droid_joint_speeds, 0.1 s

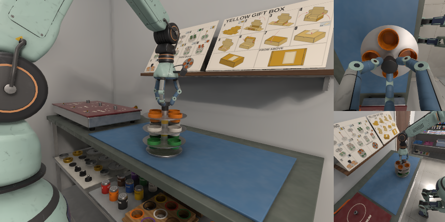R joints -5 10 103 -1 57 -143, 437 36 209, 0 0 -100, -85 53 0, 34, tips 0 -25 146, 22 12 146, -21 13 146. Torso joints 230. Base. Camera -63 -448 291, 72 68 -17, 69 -72 2

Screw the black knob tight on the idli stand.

[0.00, -0.01, 0.01, -0.01, 0.00, 2.01, 0.87, 0.000, 0.000, 0.000, 0.000, 0.000, 0.000, 0.000, 0.000, 0.000, 0.000, 0.000, 0.000, 0.00]
